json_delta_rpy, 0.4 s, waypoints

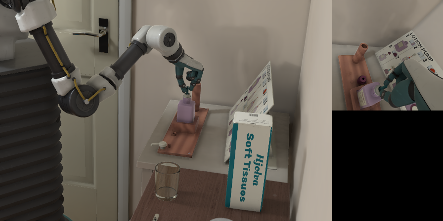R 516 -303 156, 6 1 -100, 99 -10 6, 3, tips 17 35 124, 17 60 125, 6 45 63, -10 43 56, -22 41 51. Base. Camera -581 -1589 823, 56 72 -41, 80 -60 4

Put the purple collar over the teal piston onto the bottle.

{"arm": {"position": {"x": 0.6, "y": 0.3, "z": 3.3}, "rotation": {"roll": 0.0, "pitch": -0.1, "yaw": 0.0}, "grip": 0.07, "thumb": {"thumb_x": -0.7, "thumb_y": -4.1, "thumb_z": 0.2}, "index": {"index_x": -1.0, "index_y": 2.0, "index_z": 0.0}, "middle": {"middle_x": 0.0, "middle_y": -1.4, "middle_z": 9.0}, "ring": {"ring_x": 0.1, "ring_y": -3.0, "ring_z": 7.7}, "little": {"little_x": 0.8, "little_y": -2.4, "little_z": 7.3}}}
